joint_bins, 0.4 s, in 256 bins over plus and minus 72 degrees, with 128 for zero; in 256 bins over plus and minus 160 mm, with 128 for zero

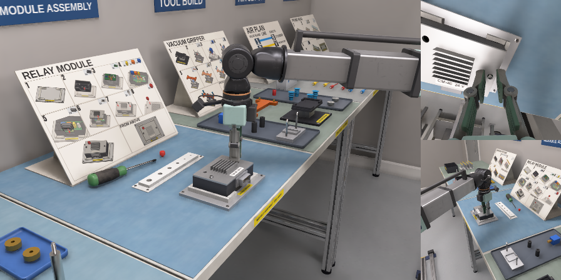R joints 58 94 122 122 0 -94 -169, 420 -596 63, 0 0 -100, -93 -36 0, 17. Torso joints 611. Camera 1189 -180 446, -78 -50 -37, -53 85 -1

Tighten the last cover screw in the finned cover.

128 128 128 128 128 128 179 0 128
